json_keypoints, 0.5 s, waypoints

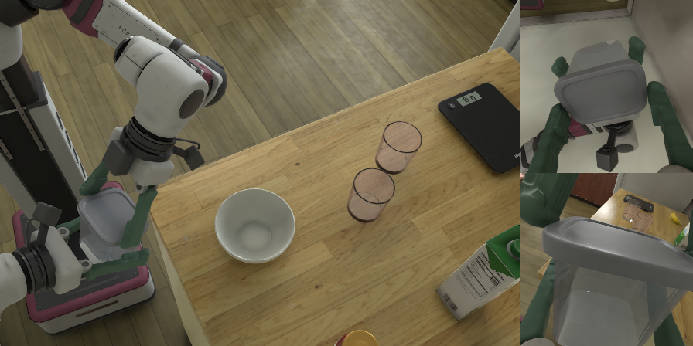R 469 194 191, -27 87 -41, 95 30 2, 89. L 468 192 261, 20 -59 -78, 95 31 2, 92. Camera 836 235 888, -48 24 -84, 38 92 5
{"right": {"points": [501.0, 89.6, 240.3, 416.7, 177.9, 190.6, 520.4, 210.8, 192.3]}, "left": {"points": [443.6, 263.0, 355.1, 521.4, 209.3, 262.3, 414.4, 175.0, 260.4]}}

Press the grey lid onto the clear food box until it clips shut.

{"right": {"points": [502.2, 88.4, 239.9, 412.4, 175.1, 190.8, 526.6, 211.3, 192.0]}, "left": {"points": [443.6, 262.9, 355.4, 514.7, 207.3, 262.3, 421.4, 177.4, 260.5]}}
